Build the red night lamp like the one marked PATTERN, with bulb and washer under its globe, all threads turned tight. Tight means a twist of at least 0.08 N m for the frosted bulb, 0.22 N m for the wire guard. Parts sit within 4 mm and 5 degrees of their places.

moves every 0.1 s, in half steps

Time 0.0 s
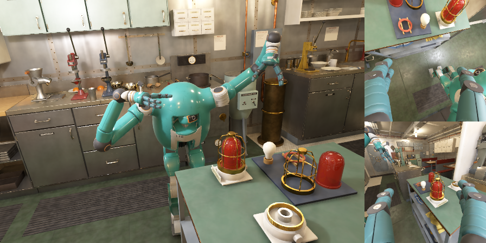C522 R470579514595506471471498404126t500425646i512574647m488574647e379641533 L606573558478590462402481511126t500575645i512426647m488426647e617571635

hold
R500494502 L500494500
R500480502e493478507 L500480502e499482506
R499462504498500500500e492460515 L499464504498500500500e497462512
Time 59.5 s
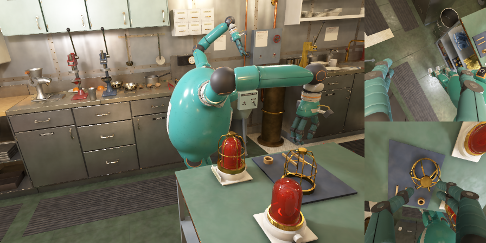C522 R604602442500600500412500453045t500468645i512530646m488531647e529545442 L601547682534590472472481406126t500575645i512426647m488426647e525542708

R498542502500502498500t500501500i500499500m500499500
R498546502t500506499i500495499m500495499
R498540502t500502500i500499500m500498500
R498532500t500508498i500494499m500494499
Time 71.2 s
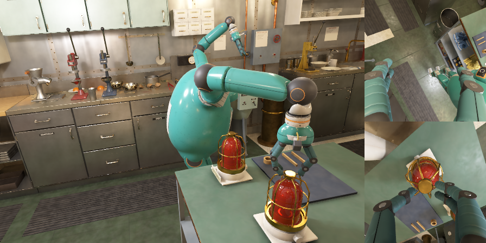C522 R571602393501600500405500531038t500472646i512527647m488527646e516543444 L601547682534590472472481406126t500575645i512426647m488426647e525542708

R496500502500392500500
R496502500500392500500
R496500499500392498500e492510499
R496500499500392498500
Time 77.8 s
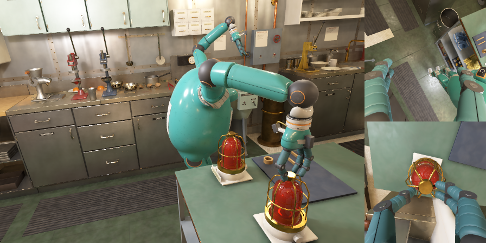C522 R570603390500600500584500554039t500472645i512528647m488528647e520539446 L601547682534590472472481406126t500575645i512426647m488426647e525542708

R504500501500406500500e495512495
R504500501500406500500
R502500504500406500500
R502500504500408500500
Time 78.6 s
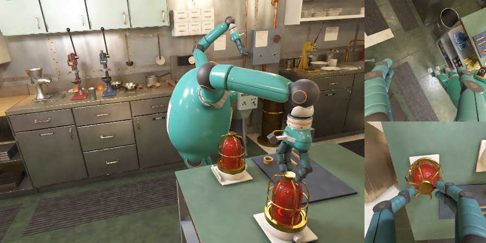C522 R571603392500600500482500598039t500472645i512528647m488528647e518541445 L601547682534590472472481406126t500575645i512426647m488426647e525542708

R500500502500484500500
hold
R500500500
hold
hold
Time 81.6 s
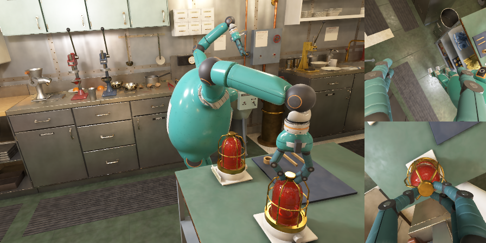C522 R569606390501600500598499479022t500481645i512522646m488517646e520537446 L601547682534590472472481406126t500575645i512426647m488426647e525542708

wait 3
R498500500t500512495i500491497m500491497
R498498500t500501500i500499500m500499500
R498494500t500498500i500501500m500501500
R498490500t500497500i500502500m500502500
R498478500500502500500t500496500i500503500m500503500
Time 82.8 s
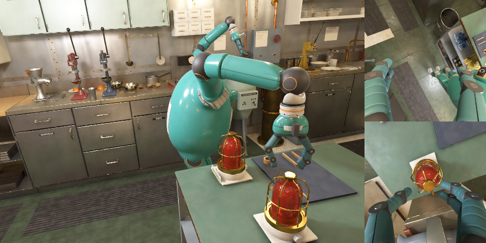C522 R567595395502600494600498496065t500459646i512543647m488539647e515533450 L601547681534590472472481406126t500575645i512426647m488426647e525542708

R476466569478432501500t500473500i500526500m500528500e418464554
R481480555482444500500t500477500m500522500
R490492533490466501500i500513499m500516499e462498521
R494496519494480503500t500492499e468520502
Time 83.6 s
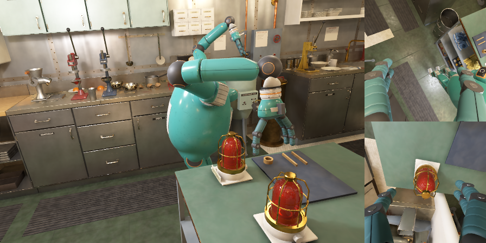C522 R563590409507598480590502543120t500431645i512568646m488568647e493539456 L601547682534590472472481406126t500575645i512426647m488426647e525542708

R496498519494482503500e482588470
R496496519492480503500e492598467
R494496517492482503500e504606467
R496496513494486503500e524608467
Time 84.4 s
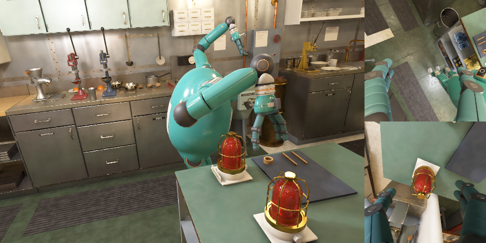C522 R561588414508596474580509559121t500430645i512568647m488568647e496574445 L601547681534590472472481406126t500575645i512426647m488426647e525542708

R500498502500500500500
hold
hold
hold
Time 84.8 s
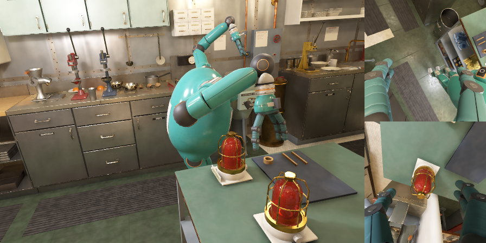C522 R561588414508596474580509559121t500430645i512568647m488568647e496573445 L601547682534590472472481406126t500575645i512426647m488426647e525542708

hold
hold
hold
hold
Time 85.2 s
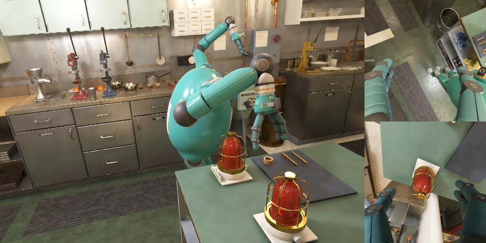C522 R561588414508596474580509559121t500430645i512568647m488568647e496573445 L601547682534590472472481406126t500575645i512426647m488426647e525542708

hold
hold
hold
hold
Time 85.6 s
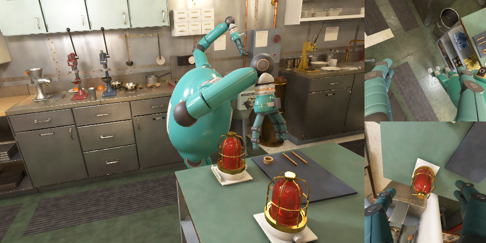C522 R561588414508596474580509559121t500430645i512568647m488568647e496573445 L601547682534590472472481406126t500575645i512426647m488426647e525542708

done
